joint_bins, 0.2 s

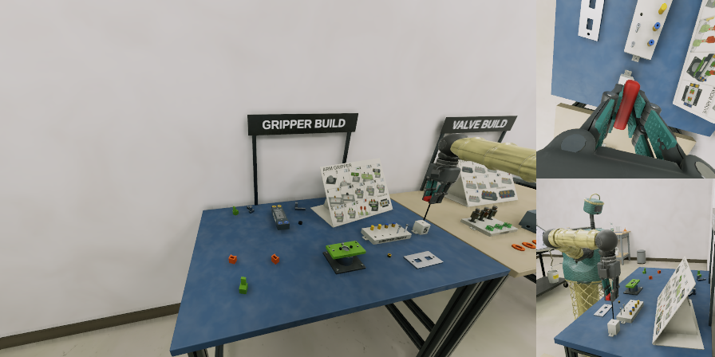R joints 129 55 42 56 -64 -91 72, 801 -737 181, -1 1 -100, 99 17 -1, 19. Torso joints 525. Base. Camera 143 -5 560, 92 -3 -39, -3 -100 0

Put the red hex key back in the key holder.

127 128 128 129 129 130 127 0 128 128 128 128
